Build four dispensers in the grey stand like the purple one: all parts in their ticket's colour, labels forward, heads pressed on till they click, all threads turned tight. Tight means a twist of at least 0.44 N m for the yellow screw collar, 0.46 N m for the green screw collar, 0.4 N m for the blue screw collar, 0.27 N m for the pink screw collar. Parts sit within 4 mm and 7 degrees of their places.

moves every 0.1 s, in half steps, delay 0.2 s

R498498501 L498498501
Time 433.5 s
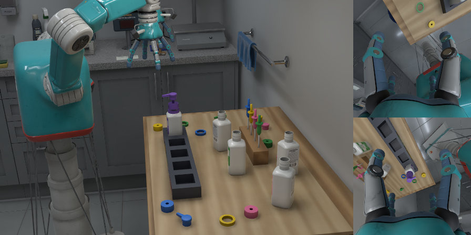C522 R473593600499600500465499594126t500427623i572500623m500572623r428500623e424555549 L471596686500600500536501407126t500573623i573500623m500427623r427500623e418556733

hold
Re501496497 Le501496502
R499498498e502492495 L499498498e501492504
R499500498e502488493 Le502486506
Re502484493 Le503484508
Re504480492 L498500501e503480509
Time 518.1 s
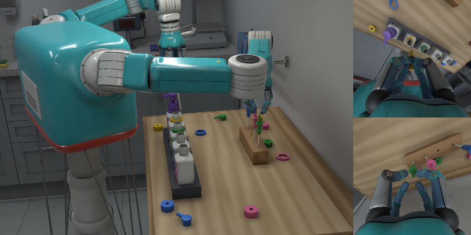C522 R555630582500600500587500549026t500480623i519500623m500519623r481500623e537580512 L491600603503600499598497480002t500505623i507500622m500489624r493500623e458551669

L496496501495500510500
L498496501496500508500
L498498501498500505500
hold
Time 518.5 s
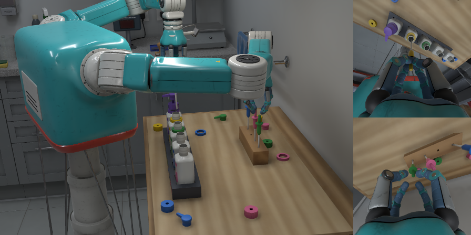C522 R555630582500600500587500549026t500480623i519500623m500519623r481500623e537580512 L491599604496600496598503480002t500505623i507500622m500489624r493500623e458553669

hold
L497508499503500501500
L499522498
L499538498
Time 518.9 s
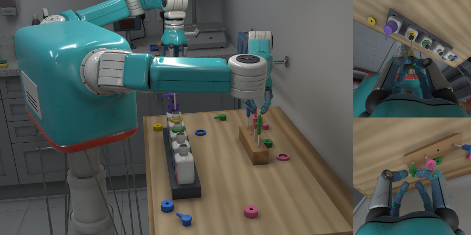C522 R555630582500600500587500549026t500480623i519500623m500519623r481500623e537580512 L491599604494600495598505480002t500505623i507500622m500489624r493500623e459553669

L499548498i481499488m500525484
L499556498
L499560498
L497562499
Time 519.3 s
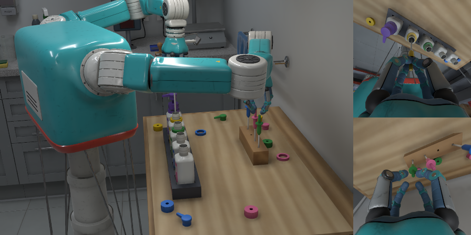C522 R555630582500600500587500549026t500480623i519500623m500519623r481500623e537580512 L491609604494600496598506480002t500505623i507500622m500489623r493500623e460559669

L498558501
L500550500
L499542498
L497528497
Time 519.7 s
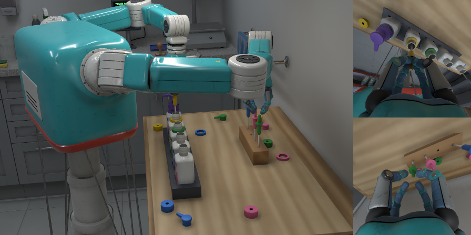C522 R555630582500600500587500549026t500480623i519500623m500519623r481500623e537580512 L491622604493600496598506480002t500505623i507500622m500489623r493500623e461566669

L497516499
L498506501
hold
hold
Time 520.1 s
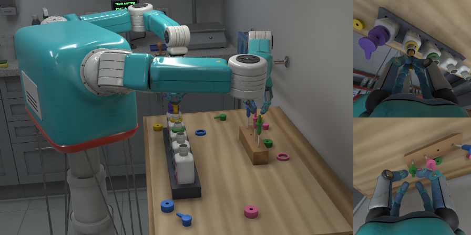C522 R555630582500600500587500549026t500480623i519500623m500519623r481500623e537580512 L491628604494600496598505480002t500505623i507500622m500489623r493500623e461569669

hold
R500504500 L497506499
R502510499 L499514498
R503518501 L499522498
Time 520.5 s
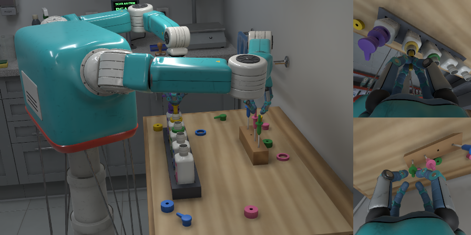C522 R555630582500600500587500549026t500480623i519500623m500519623r481500623e537580512 L491628604494600496598505480002t500505623i507500622m500489623r493500623e461569670

R504524501 L500526500t500490494i485499491m500520488r516499490
R503524501 L498522501t500496498i495500497m500507497r506500497
R500522500t500504500i497500500m500496500r504500500 L497514499t500501500i501500500m500499500r499500500
R497516499t500505500i496500500m500495500 Lt500502500i502500500m500498500r498500500
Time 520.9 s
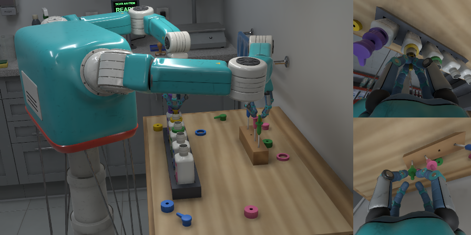C522 R557636583500600500587500549026t500480623i519500623m500519623r481500623e537582513 L491634604494600496598506480003t500505623i508500623m500489624r492500623e461572669

R497510499t500505500r505500500 Lt500503500i503500500m500497500r497500500
Rt500505500i496500500m500495500r505500500 Lt500504499i504500499m500496499r496500499
Rt500505500i496500500m500495500r505500500 Lt500510500i509500500m500492499r492500499
Rt500505500i496500500m500495500r505500500 Li507500501m500495500r493500500
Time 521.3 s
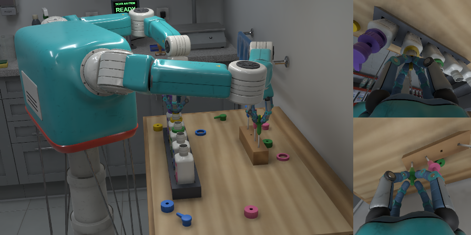C522 R556639583500600500587500549017t500485623i516500623m500515623r485500623e537584513 L491635604494600496598506480008t500508623i510500623m500486624r490500624e461573669

Rt500505500i496500500m500495500r505500500 Li505500501m500498500
Rt500505500i496500500m500494500r505500500
Rt500505500i495500500m500494500r505500500
Rt500500499i495500500m500499499r506500500
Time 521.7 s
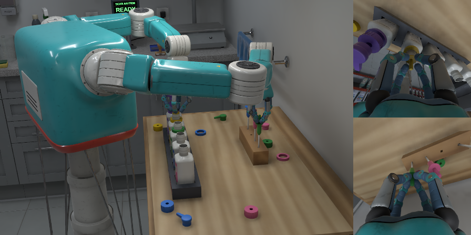C522 R556639583500600500587500549006t500491623i512500623m500510624r490500623e537584513 L491635604494600496598505480022t500517623i517500623m500481623r483500623e461573669

Rt500501499i498500500m500497498r502500499
R499496498t500509495i491500494m500487492r511500493 L497496499
R499486498t500515492i482500488m500478487r519500487 L497484499
R497468499t500519489i477500483m500473482r525500482 L497466503502500499500t500504500i504500500m500497500r496500500
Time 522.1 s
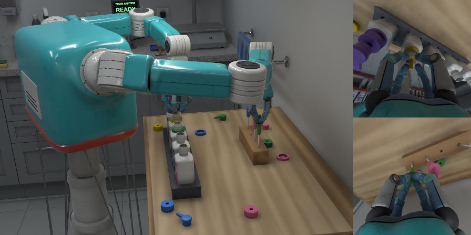C522 R556639583500600500587500549004t500492623i510500624m500509624r492500624e537584513 L491635604494600496598505480022t500517623i517500623m500482623r483500623e461572669

R497438499t500517489 L491442516t500513500i512500500m500488500r487500500
R496412499r523500483 L484426531501498497500t500516500i516500500m500485500r484500500
R494398500 L472432559501496497500m500487500
R485398499 L464448581501494497500
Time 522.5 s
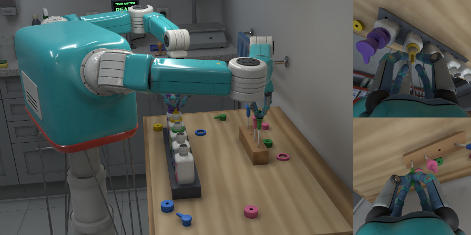C522 R557630583500600500587500549002t500493623i509500623m500509624r493500623e537578513 L490626606494600497598505480034t500525623i523500623m500477623r477500623e459566673

R460408500 L458470596502492499500
R432422499e497452491 L455492599502492499500
R410438499e495452487 L455516597502492499500
R397452497e495462493 L458534594501492497500
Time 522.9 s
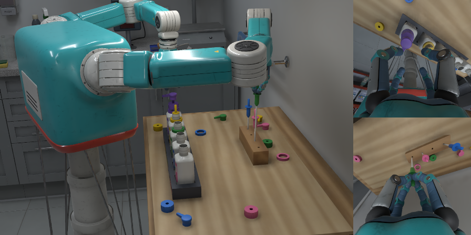C522 R549608583500600500587500549002t500494623i509500622m500509624r493500623e537568512 L482618627496600498599503486054t500534623i534500623m500467623r466500623e446562690

R393466498e497476497 L463552586501492497500
R393474498 L467568578502494499500
R391478499 L472582563502496499500
R389482498 L478590551502496499500
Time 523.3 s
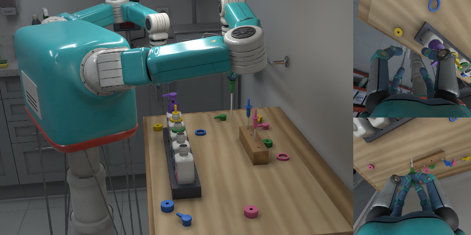C522 R529601582500600500587500549002t500494623i509500622m500509624r493500623e536561512 L474627644498600498600502491054t500534623i534500623m500466623r466500623e431568704

R389486498 L483598536
R393490498 L489600523501498497500
R406494498 L493590511
R423494498 L497574503501500497500
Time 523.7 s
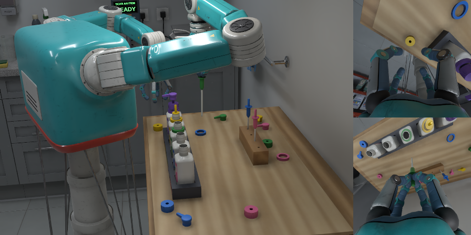C522 R506598582500600500587500549002t500494623i509500622m500509624r494500623e536558519 L470647654498600499600502493054t500534623i534500623m500466623r466500623e424580708

R444496499 L500550500
R466498500 L499530498501500497500
R485498499 L499512498
hold
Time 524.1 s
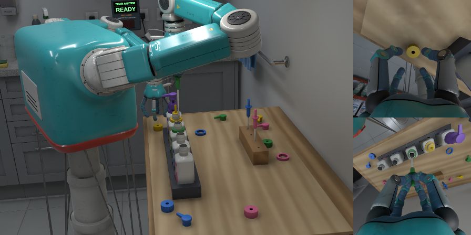C522 R491597582500600500587500549002t500494623i509500622m500509624r493500623e535555525 L470662655499600500600501493054t500534623i534500623m500466623r466500623e424587707

Ri477501484m501474482r522501484
hold
R497500499
R500510500501500497500e502500495
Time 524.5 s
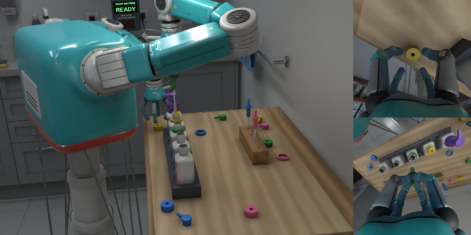C522 R490597582500600500587500549002t500494623i509500622m500509624r493500623e535555526 L470663655500600500600500493054t500534623i534500623m500466623r466500623e424588707

R504522499503500497500
R506538498503500497500
R503554497501500497500
R499564498
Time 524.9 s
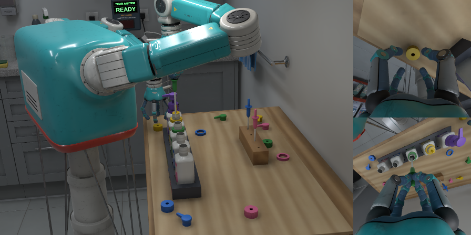C522 R491601582501600501587499549002t500494623i509500622m500509624r493500623e535557525 L470663655500600500600500493054t500534623i534500623m500466623r466500623e424587707

R500566500
R500566500
R500564500
R497556499501500497500
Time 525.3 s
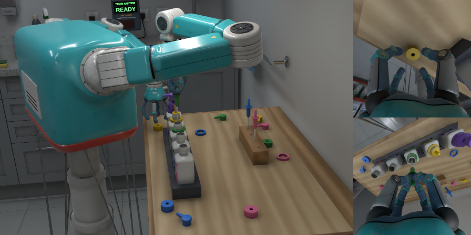C522 R491615581502600501587498549002t500494623i509500622m500509624r493500623e537567525 L470663655500600500600500493054t500534623i534500623m500466623r466500623e424587707

R497546499
R497532499i477501484m501474482r522501485
R500518500i477501484m501474482r522501485
R500508500i477501484m501474482r522501485
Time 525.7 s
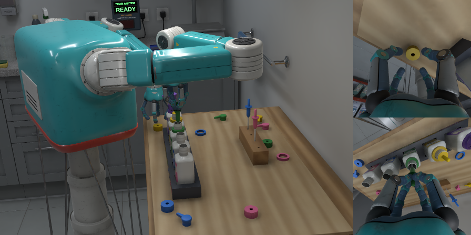C522 R491627581503600502587497549002t500494623i509500622m500509624r493500623e537574525 L470663655500600500600500493054t500534623i534500623m500466623r466500623e424587707

Ri477501483m501474481r522501484
Ri477501483m501474481r522501484
Ri477501484m501474482r522501485
Ri477501484m501474482r522501484 L497500499
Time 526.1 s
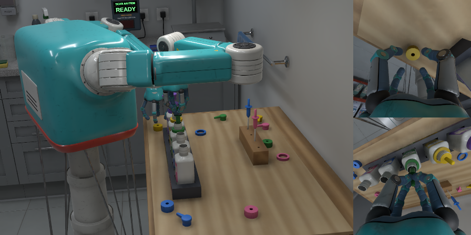C522 R491629581503600502587497549002t500494623i509500622m500509624r493500623e537575525 L470663655500600500600500493054t500534623i534500623m500466623r466500623e424587707

R497504499i477501484m502474482r522502484 L499506498
R497512499i477502484m502474482r522502484 L501512497
R496520499i477502484m502474482r522502484 L501518497
R496524499t500512493i482501489m501479488r517501489 L501524497
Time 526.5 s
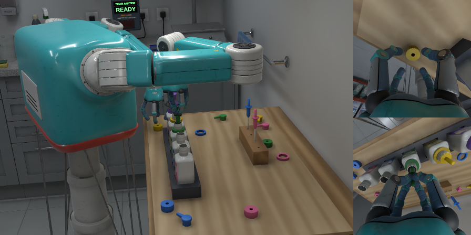C522 R491630581503600502587497549002t500494623i509500622m500509624r493500623e537576525 L470664655500600500600500493054t500534623i534500623m500466623r466500623e424588707

R497520499t500504498i493500497m500493497r506500497 L499526498
R499512498t500499500i501500500m500501500r499500500 L499524498t500496500i496500500m500504500r505500500
Rt500498500i502500500m500502500r498500500 L499518498t500488500i488500500m500512500r512500500
R497500499t500497499i503500499m500503499r497500499 L497512499t500488500i488500500m500512500r512500500
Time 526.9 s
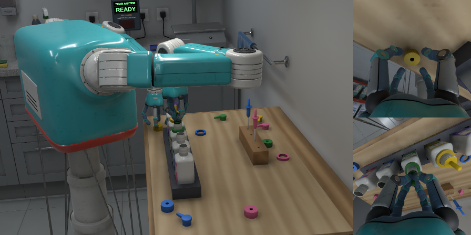C522 R491634581503600502587497549003t500493623i509500623m500509624r493500623e537579525 L470670655500600500600500493054t500534623i534500623m500466623r466500623e425592706

Rt500496499i504500499m500504499r496500499 L498504501t500495499i492500498m500508498r507500498
Rt500491500i508500500m500508499r491500500 Lt500497500i497500500m500503500r503500500
Ri506500500m500506499 Lt500495498i494500498m500506498r507500498
Ri504500501m500504500 Lt500488496i484500494m500515494r516500494
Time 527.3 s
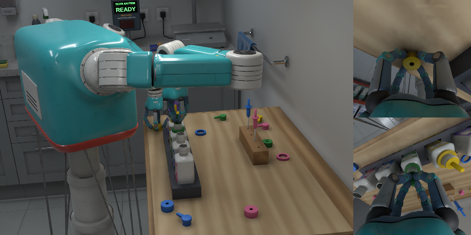C522 R491635581503600502587497549010t500489623i513500622m500513624r489500623e537579525 L470672655500600500600500493034t500524623i524500623m500477623r477500623e425593705

Lt500483492i476500488m500524488r524500488
Rr499500500 Li476500487m500524487r523500487
R500494500 L499494498t500485493i478500489m500522489r521500489
R499482498 L499482498t500486493i480500490m500520490r520500490
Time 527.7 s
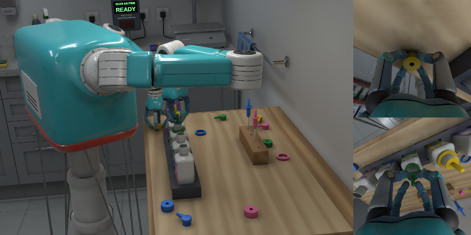C522 R491635581503600502587497549022t500482623i518500623m500518623r482500623e537579525 L470672655500600500600500493029t500521623i522500622m500478622r479500622e425593705

R503468497t500496500i504500500m500504500r496500500 L499464498
R520450491498504501500t500488500i512500500m500513500r488500500 L499436498r519500490e503458508
R541436485499510503500t500482500i518500500m500519500r482500500 L500412494r520500490e505440509
R566444478501522502500 L502394487e506436506
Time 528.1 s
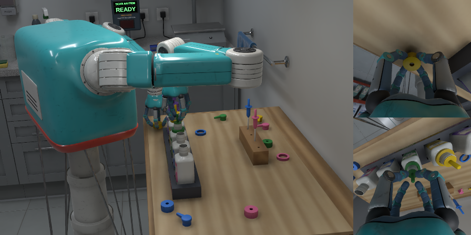C522 R492631581503600502587497549026t500480623i519500623m500519623r481500623e537575524 L470667654500600500600500493029t500521622i522500622m500478622r479500622e425589706

R584462474500532500500m500510500r490500500 L504388482501498502500
R592476477500538500500e493480434 L509390471501490502500
R593486481500540500500e492486443 L514394463500480500500
R593494485500540500500e492490456 L518404451500472500500
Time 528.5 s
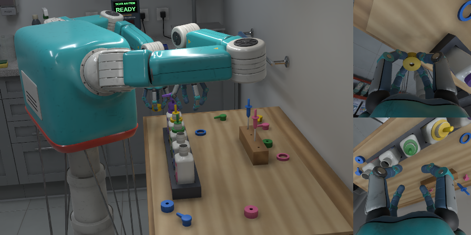C522 R507621577502600501595498532059t500464623i535500623m500536623r465500623e537568509 L471645651500600500600500495029t500521622i522500622m500478622r479500622e427575706

R590502491500538500500 L519416442500466500500
R592506496500538500500 L522432437500462500500
R591510499500538500500 L522448439500460500500
R591514503500540500500 L522462439500460500500
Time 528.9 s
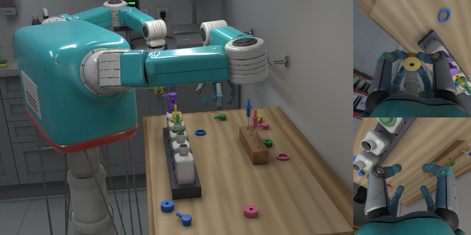C522 R527620575501600500600499503060t500463623i536500623m500537623r464500623e535568502 L475625641500600500599500517029t500521622i522500622m500478622r479500622e437566700

R588520508500540500500 L522472439498460501500
R588526513500538500500 L524480436498462501500
R589532517500538500500 L524486436500462500500
R589540521500538500500 L522492437500460500500
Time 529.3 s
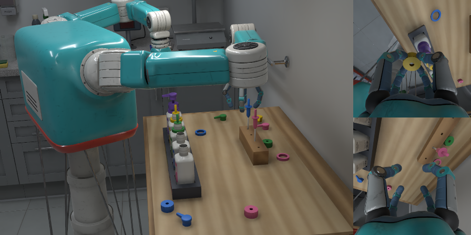C522 R547625576501600499597499474060t500463623i536500623m500537623r464500623e536571505 L481618627500600500589500545029t500521622i522500622m500478622r479500622e447562689

R587550524502538499500 L522498439500460500500i479499489m500521489
R582562528502536499500 L521502441500462500500
R572574527500530500500 L521506441500464500500
R552588521499518498500 L519506446499468498500
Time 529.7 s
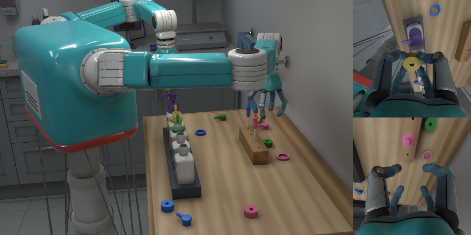C522 R569637582500600500584500445060t500463623i536500623m500537623r464500623e537578517 L487618612500600500570500571029t500521622i522500622m500478622r479500622e456561678

R533596514 L514508457499476498500
R515590505 L511506466500486500500
R503576501502500499500 L508504474
R500552500 L503502486
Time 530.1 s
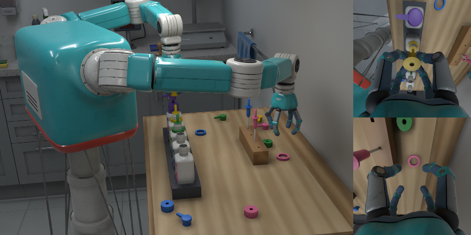C522 R577654585500600499579500439060t500463623i536500623m500537623r464500623e536588528 L490620604500600500557500583029t500521622i522500622m500478622r479500622e460561668

R498530501
R496512501
hold
R499496498
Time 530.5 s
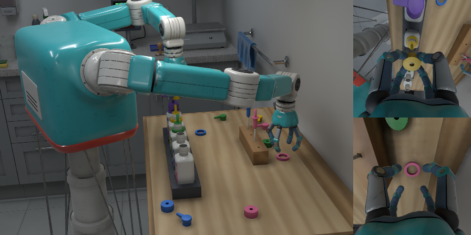C522 R577665585500600500579500439060t500463623i536500623m500537623r464500623e534593529 L491620601500600500556500583029t500521622i522500622m500478622r479500622e461561667

hold
hold
hold
L496506501
L496516506
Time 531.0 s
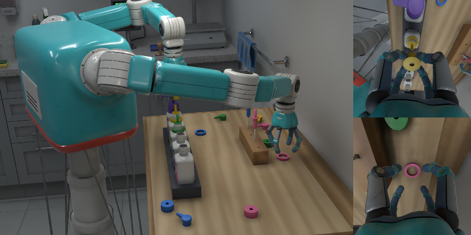C522 R577665585500600500579500439060t500463623i536500623m500537623r464500623e534593529 L491620601500600500556500583029t500521622i522500622m500478622r479500622e461562667

L497528510i479499489r521499489
L496534512
L497534510
L496532506
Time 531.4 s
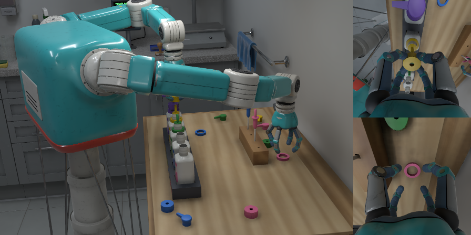C522 R577665585500600500579500439060t500463623i536500623m500537623r464500623e534593529 L491625603500600500556500583029t500521622i522500622m500478622r479500622e461565669

L496524501
L497514499
L499504498
hold
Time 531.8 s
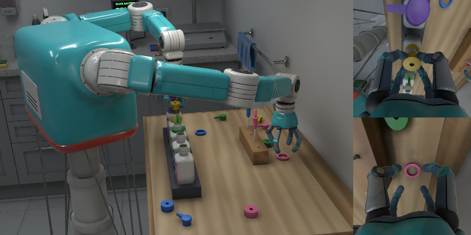C522 R577665585500600500579500439060t500463623i536500623m500537623r464500623e534593529 L490632604500600500556500583029t500521622i522500622m500478622r479500622e461568669

hold
L497500499
L497508499
L497516499i479499489m501521489r521499489
L498516501i479499489m501521489r521499489
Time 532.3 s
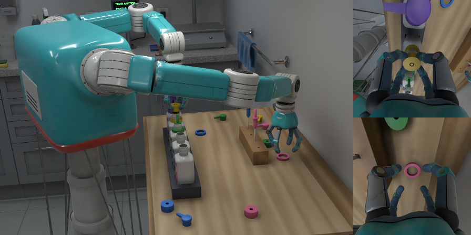C522 R577665585500600500579500439060t500463623i536500623m500537623r464500623e534593529 L490633604500600500556500583029t500521622i522500622m500478622r479500622e461569669

L498514501500504500500i479499489m501521489r521499489
L499510498500524500500i479499489m501521489r521499489
L499504498500546500500i479499489m501521489r521499489
L498502501500570500500i478499489m501522489r521499489
